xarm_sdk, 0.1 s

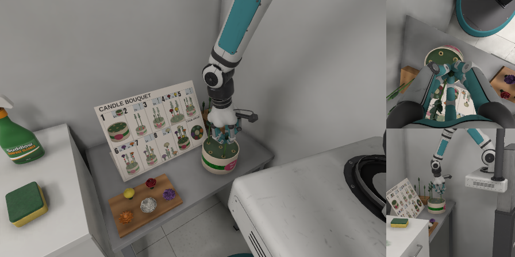R 458 40 181, -4 -23 -97, 31 92 -23, 8, tips 0 -10 146, 12 -4 146, 8 11 146, -6 9 146, -9 -3 146. Camera 20 334 628, 73 -27 -62, -33 -94 2
arm.set_servo_cartesian([457.9, 40.2, 181.3, -166.8, 1.7, 162.0])
arm.set_gripper_position(41)
arm.move_thumb(0.0, -10.4, 146.2)
arm.move_index(12.2, -3.7, 146.1)
arm.move_middle(8.2, 11.0, 145.9)
arm.move_ring(-6.5, 9.2, 146.2)
arm.move_little(-9.0, -2.6, 146.3)

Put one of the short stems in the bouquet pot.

arm.set_servo_cartesian([458.2, 40.5, 176.4, -166.9, 1.8, 162.1])
arm.set_gripper_position(0)
arm.move_thumb(0.0, 6.0, 136.1)
arm.move_index(-9.9, 5.2, 130.1)
arm.move_middle(-5.3, -8.1, 130.7)
arm.move_ring(8.4, -8.9, 130.2)
arm.move_little(12.0, 5.3, 130.4)
